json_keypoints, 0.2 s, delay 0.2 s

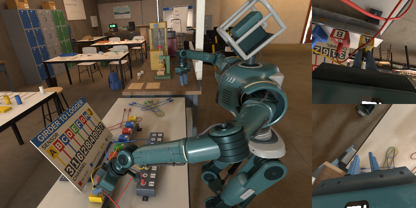R 317 -410 219, -9 6 -99, 64 77 -1, 29. L 638 437 120, 67 0 -75, 0 100 0, 13. Base. Camera 334 893 672, 13 -90 -42, -99 -12 -6
{"right": {"points": [326.9, -417.4, 338.4, 300.9, -428.8, 219.2, 332.2, -391.6, 218.8]}, "left": {"points": [557.8, 437.0, 209.7, 637.9, 453.4, 120.3, 637.8, 420.7, 120.2]}, "base": [0.0, 0.0, 0.000]}

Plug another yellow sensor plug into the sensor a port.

{"right": {"points": [328.6, -416.6, 338.5, 302.5, -428.1, 219.5, 333.8, -390.9, 219.0]}, "left": {"points": [560.2, 436.5, 205.7, 637.7, 446.0, 114.0, 637.6, 426.0, 114.0]}, "base": [-0.1, 0.0, 0.000]}
